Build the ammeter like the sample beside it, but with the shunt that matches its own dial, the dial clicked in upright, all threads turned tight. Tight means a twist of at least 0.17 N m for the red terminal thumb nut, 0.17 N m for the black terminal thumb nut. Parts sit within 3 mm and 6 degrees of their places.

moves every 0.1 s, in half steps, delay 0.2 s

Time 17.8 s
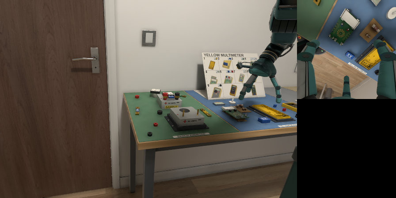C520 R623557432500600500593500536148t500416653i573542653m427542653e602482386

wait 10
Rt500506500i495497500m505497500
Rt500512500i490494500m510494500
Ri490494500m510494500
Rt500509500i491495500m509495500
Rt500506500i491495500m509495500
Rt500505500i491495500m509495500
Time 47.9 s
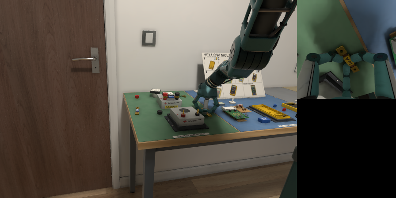C520 R573587445500600500566500425020t500482636i518510636m486508636e571508371

R497474496510468498500
R498476495519456494500
R497478489528448490500
R495476488532442487500m504499498
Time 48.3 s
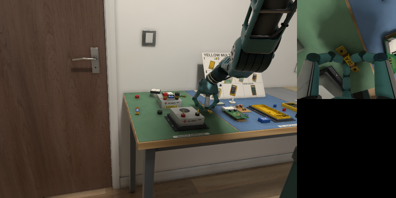C520 R573582445501600506578503438020t500482636i518510636m486508636e571510367

R494476486534438482500m504499498
R494476486536438479500m504499498
R492478485534438475500m504499498
R492478485530438469500i494496497m504499497
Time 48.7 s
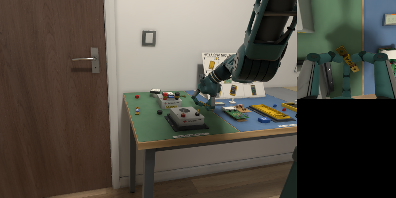C520 R572577443503596527596505472020t500482636i518510636m486508636e570513360

R490480485527438467500i494496497m504499497
R488482484521440464500i494496497m504499497
R489482483517438459500i494496497m504499498
R489480483510436456500i494496497m504499498
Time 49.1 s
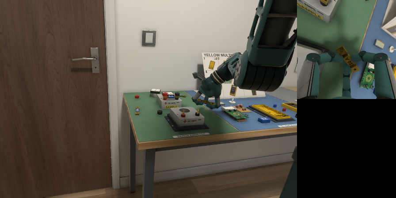C520 R570572440504585553596482522020t500482636i518510636m486508636e567517349

R488480484504436454500i494496497m504499498
R488484484498440456500i494496497m504499498
R486486484496440457500i494496497m504499498
R486486484496438457500i494496497m504499498
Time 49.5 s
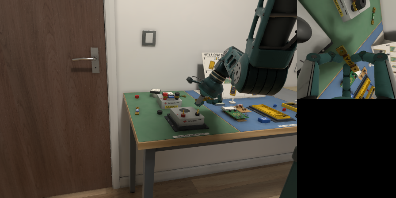C520 R568568436504579561566452558020t500482636i518510636m486508636e564517347

R486486484497438455500i494496497m504499498
R485488481497438455500i494496497m504499498
R485488481497436455500i494496497m504499498
R485490481497436455500i494496497m504500498
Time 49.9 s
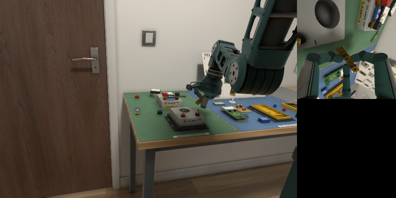C520 R565565433502580560516440579020t500482636i518510636m486508636e562518346

R484492483497438455500i494496497m504500498
R484494483497438455500i494495497m504500498
R484494483496436457500i494495497m504500498
R484496480495436459500i494496497m504500498
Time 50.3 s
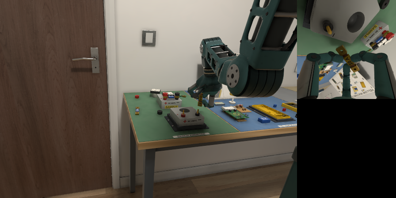C520 R562563429501581559460446574020t500482636i518510636m486508636e559518342

R483496482491438461500i494495497m504500498
R484498483488438462500i494495496m504500497
R484498483485438465500i494495496m504500497
R484500483481438467500i494495496m504500497
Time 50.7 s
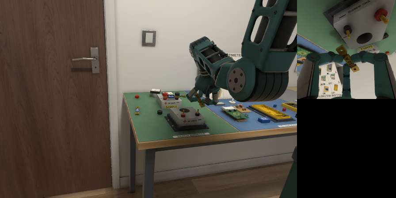C520 R558562425498584554417468547020t500482636i518510636m486508636e559519338

R483502484478438470500i494495496m504500498
R482502483475436471500i494495496m504500498
R482502483475436475500i494495496m504500498
R482504483473438479500i494495496m504500498
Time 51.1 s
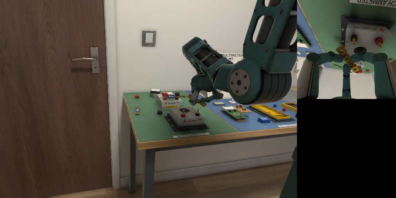C520 R555562421497590542401491511020t500482636i518510636m486508636e558519336

R483506484471436482500i494495496m504500498
R482508483470434484500i494495496m504500498
R483508484473440488500i494495496m504500498
R482508486477452492500i494495496m504500498
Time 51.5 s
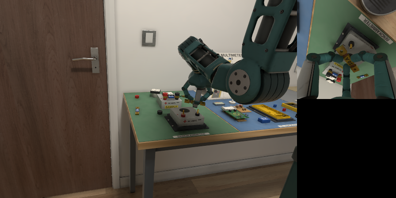C520 R551563417498598519409506459020t500482636i518510636m486508636e558519337

R482508486482470495500i494495496m504500498
R483506484486484497500i494495496m504500498
R490504488491494500500i494495496m504500498
Ri494495496m504500498
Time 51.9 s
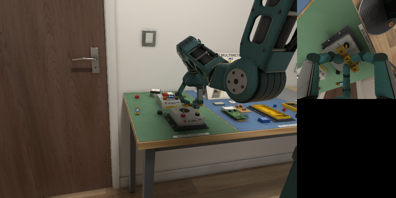C520 R547565413500600503426502433020t500482636i518510636m486508636e557519339

Ri494495496m504501498
R500500500500500500500i494495496m504501498
Ri494495496m504501498
R500504500500502500500i494495496m504501498
R501508498500504500500i494495496m504501498
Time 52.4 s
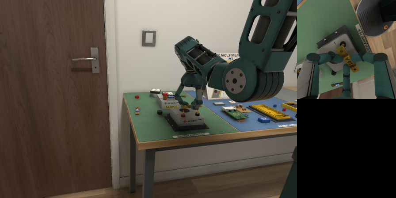C520 R546566412500600500427500432020t500482636i518510636m486508636e557519339

R503512499500506500500i494495496m504501498
R503512499i494495496m504501498
R500510500i494495496m504501498
R500510500i494495496m504501498
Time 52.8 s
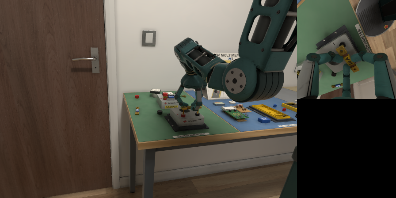C520 R547568412500600500425500434020t500482636i518510636m486508636e557519339

R500510500i494495496m504501498
R500510500i494495496m504501498
R500510500i494495496m504501498
R500510500i494494496m504501498
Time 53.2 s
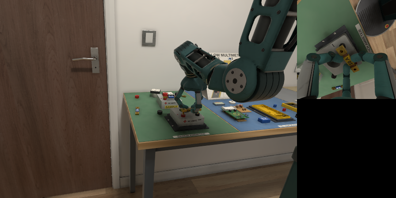C520 R547570412500600500425500434020t500482636i518510636m486508636e557519339

R500510500t500501499i494494496m504501498
R500510500i494494496m504501498
R500508500i494494496m504501498
R500506500i494494496m504501498
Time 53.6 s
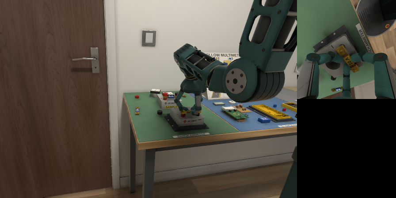C520 R547572412500600500425500434020t500482636i518510636m486508636e557519339

Ri494494496m504501499
Ri494494496m504501499
Ri495494496m504501499
Ri496495497m503501499
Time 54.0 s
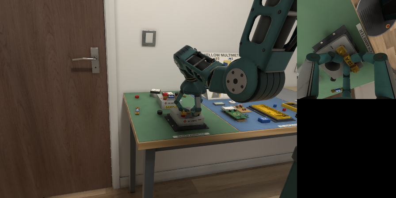C520 R547573412500600500425500434020t500482635i517510636m486508635e557519339

Ri498498499m501500500
R500500500t500499500i500500501m499500500
Rt500498500i501500500m499501500
Rt500497500i501501500m498501500
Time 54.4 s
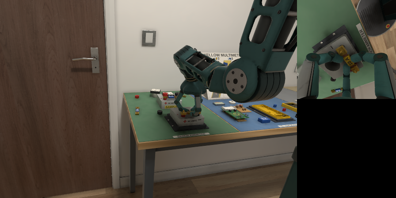C520 R547573412500600500425500434020t500482635i518510636m486508635e557519339

Rt500497500i502501499m497502500
Rt500496500i503502500m496502500
Ri503502500
Ri502501500m497502500
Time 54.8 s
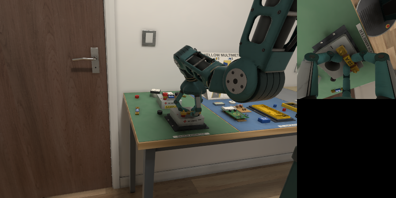C520 R547573412500600500425500434025t500479635i520511636m483510635e557519339

Rt500499501i500500501m497502501
Rt500499501i499500500
Rt500499501
hold
R500492500
R501484498
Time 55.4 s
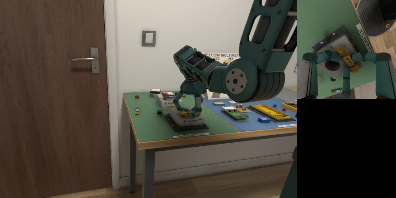C520 R547573412500600500425500434032t500476636i521512636m479512636e557519339

R501472498
R504462497
R515448492504502500500
R530438486509504500500
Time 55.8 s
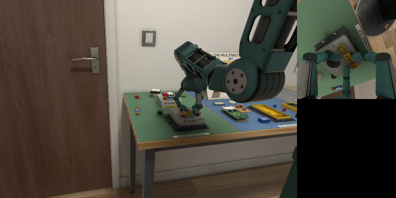C520 R547569412500600500425500434032t500476636i521512636m479512636e557519339

R546432477513508500500
R561430471518510500500
R572432468521512500500
R578434469522512496500
